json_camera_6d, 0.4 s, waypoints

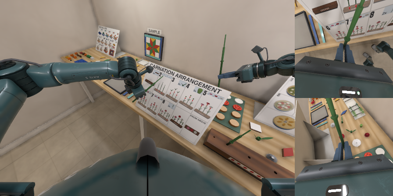R 392 -115 526, -54 1 84, 77 -41 50, 7. L -38 -18 524, 14 39 91, 42 81 -41, 7. Base. Head 0 46. Camera 534, 0 -70 -72
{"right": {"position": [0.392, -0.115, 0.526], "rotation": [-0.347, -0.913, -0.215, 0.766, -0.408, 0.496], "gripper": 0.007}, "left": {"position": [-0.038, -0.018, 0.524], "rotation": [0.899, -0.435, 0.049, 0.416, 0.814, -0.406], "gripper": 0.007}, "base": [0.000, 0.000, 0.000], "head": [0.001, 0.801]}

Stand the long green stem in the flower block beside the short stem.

{"right": {"position": [0.392, -0.115, 0.526], "rotation": [-0.347, -0.913, -0.216, 0.766, -0.408, 0.496], "gripper": 0.000}, "left": {"position": [-0.037, -0.018, 0.523], "rotation": [0.899, -0.435, 0.049, 0.416, 0.814, -0.406], "gripper": 0.000}, "base": [-0.055, -0.065, 0.029], "head": [0.001, 0.801]}
